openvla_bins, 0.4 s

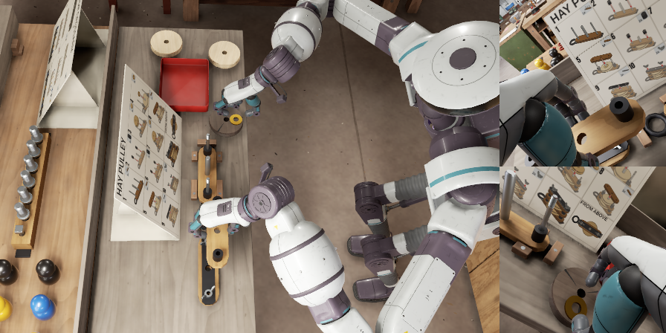R -41 -164 1793, -8 51 86, -100 -1 -8, 29, tips 24 24 134, 25 93 135, 9 54 93. L -85 163 1473, -8 51 86, 100 0 9, 49, tips 22 -22 153, 34 -92 155, 9 -92 155. Base. Camera 1507, 8 -51 -86

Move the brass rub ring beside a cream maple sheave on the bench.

128 137 144 128 128 128 63 128 128 128 128 128 128 128 128 128 128 128 128 128 128 128 74 128 128 128 128 128 128 128 128 128 128 128 128
